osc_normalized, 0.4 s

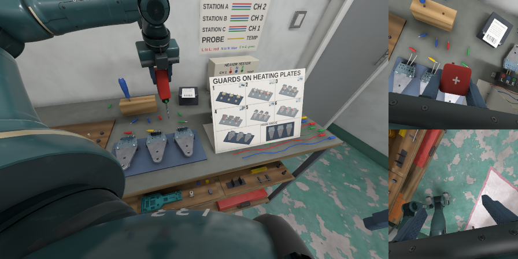R 346 -320 109, 0 0 -100, 0 -100 0, 110. L 443 365 265, 25 29 -92, 78 -63 1, 42. Base. Head 29 43. Camera 102 41 447, 64 36 -68, 49 -87 0

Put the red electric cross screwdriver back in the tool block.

[0.000, 0.000, 0.000, 0.000, 0.000, 0.000, -1.00, 0.057, 0.559, 0.024, 0.006, -0.006, -0.140, 0.45, 0.000, 0.000, 0.000, 0.000, 0.000]
